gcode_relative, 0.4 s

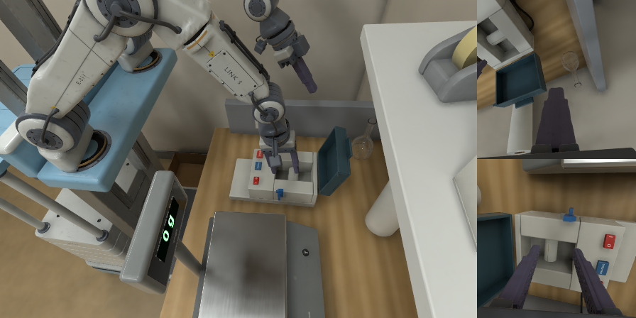R 757 -93 137, 17 3 -99, -99 1 -17, 50. L 813 75 281, 52 -11 -85, 34 94 8, 0. Camera 764 -500 729, -19 58 -79, 98 16 -12

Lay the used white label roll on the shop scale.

T1 G91 G1 X16.6 Y20.6 Z-13.1 A-1.3 B6.2 C0.0 S49.5
T2 G91 G1 X-18.7 Y41.2 Z10.3 A2.7 B0.9 C0.4 S0.0
